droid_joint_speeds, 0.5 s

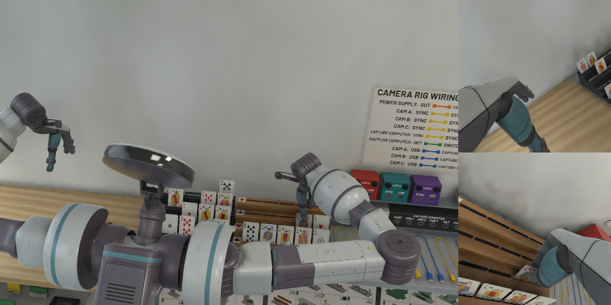R joints 138 78 -91 120 -108 83 -131, 657 -416 102, -17 -7 -98, 98 -16 -15, 0, tips 21 45 154, 26 63 155, 9 54 86. L joints 123 96 -45 128 96 -92 34, 490 450 305, 0 0 -100, -100 0 0, 119, tips 21 14 152, 30 -130 154, 6 -130 154. Torso joints 280. Camera -953 -417 1117, 88 16 -44, 20 -98 4

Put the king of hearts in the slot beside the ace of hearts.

[0.02, -0.02, 0.03, -0.02, 0.03, 0.04, -0.01, 0.94, 0.000, -0.015, 0.000, -0.004, 0.023, 0.000, 0.000, 0.000, 0.010, 0.00, 0.00, 0.00, 0.00, 0.00, 0.00, 0.00, 0.00, 0.000, 0.000, 0.000, 0.000, 0.000, 0.000, 0.000, 0.000, 0.000, 0.000]
